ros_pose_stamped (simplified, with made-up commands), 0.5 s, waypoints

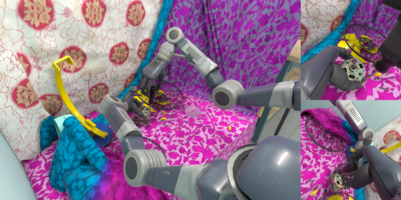R 618 -37 192, 9 8 -99, -6 100 8, 47, tips 15 16 125, 24 78 126, 6 78 125, -10 40 66, -21 39 59. L 675 -16 60, -28 -59 -76, -90 43 0, 68, tips 15 -6 125, 23 -88 125, 6 -89 126, -11 -43 56, -22 -42 51. Camera 73 441 675, 61 -52 -59, -66 -75 -2
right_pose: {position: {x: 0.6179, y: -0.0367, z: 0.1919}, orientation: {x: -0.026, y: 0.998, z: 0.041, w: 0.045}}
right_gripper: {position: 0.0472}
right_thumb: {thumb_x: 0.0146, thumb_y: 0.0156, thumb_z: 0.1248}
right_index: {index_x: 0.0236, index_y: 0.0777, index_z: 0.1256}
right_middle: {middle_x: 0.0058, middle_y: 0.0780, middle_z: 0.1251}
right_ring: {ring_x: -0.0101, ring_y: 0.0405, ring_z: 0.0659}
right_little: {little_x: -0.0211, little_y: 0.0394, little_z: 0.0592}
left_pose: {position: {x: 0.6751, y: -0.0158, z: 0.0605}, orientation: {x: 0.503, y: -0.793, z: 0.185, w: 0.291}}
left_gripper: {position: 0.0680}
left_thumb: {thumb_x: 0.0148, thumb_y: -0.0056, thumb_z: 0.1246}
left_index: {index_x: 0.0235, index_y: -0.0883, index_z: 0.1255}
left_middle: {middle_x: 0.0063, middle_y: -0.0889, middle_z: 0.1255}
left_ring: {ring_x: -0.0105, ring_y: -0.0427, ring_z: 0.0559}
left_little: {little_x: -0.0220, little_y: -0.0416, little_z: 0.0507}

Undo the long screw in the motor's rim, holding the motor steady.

right_pose: {position: {x: 0.6163, y: -0.0379, z: 0.1927}, orientation: {x: 0.403, y: 0.913, z: 0.061, w: 0.023}}
right_gripper: {position: 0.0471}
right_thumb: {thumb_x: 0.0147, thumb_y: 0.0157, thumb_z: 0.1248}
right_index: {index_x: 0.0235, index_y: 0.0776, index_z: 0.1257}
right_middle: {middle_x: 0.0057, middle_y: 0.0781, middle_z: 0.1251}
right_ring: {ring_x: -0.0101, ring_y: 0.0405, ring_z: 0.0661}
right_little: {little_x: -0.0214, little_y: 0.0395, little_z: 0.0585}
left_pose: {position: {x: 0.6751, y: -0.0156, z: 0.0605}, orientation: {x: 0.503, y: -0.793, z: 0.184, w: 0.291}}
left_gripper: {position: 0.0533}
left_thumb: {thumb_x: 0.0171, thumb_y: -0.0487, thumb_z: 0.1156}
left_index: {index_x: 0.0221, index_y: -0.0669, index_z: 0.1240}
left_middle: {middle_x: 0.0061, middle_y: -0.0660, middle_z: 0.1205}
left_ring: {ring_x: -0.0108, ring_y: -0.0429, ring_z: 0.0558}
left_little: {little_x: -0.0212, little_y: -0.0408, little_z: 0.0514}
